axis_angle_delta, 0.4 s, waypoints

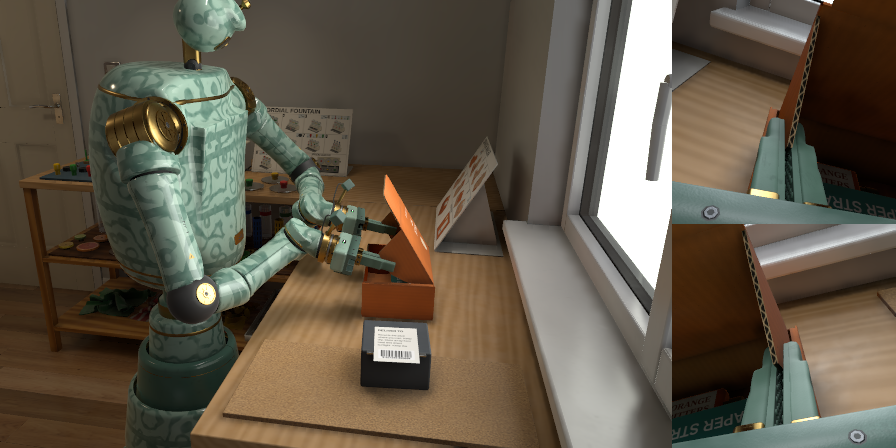R 511 -69 124, 97 4 -23, 3 -100 -2, 2. L 497 151 126, 97 11 -22, 12 -99 4, 2. Base. Camera 591 -1223 610, -16 93 -32, 99 17 1

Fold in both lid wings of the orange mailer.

right position: -0.3 0.0 -0.4; rotation: 0.18 -0.95 -0.25 3.3; gripper: 0.0
left position: -0.4 0.2 -0.8; rotation: 0.13 -0.87 0.47 2.7; gripper: 0.0
base: 0.0 0.0 0.0
